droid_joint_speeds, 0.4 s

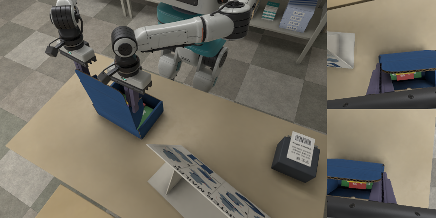R joints 104 15 -98 59 -81 88 -135, 608 -104 205, 13 0 -99, -1 -100 0, 2. L joints 106 17 -101 62 -79 87 -132, 604 118 205, 13 0 -99, 6 -100 0, 2. Torso joints 342. Base. Camera 874 469 823, -43 -35 -83, -56 83 -6

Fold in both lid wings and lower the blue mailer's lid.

[0.19, 0.53, -0.22, 1.41, -0.56, -0.55, 0.95, 1.00, 0.24, 0.48, -0.25, 1.36, -0.59, -0.56, 0.95, 1.00, -0.003, 0.000, 0.000, 0.000]
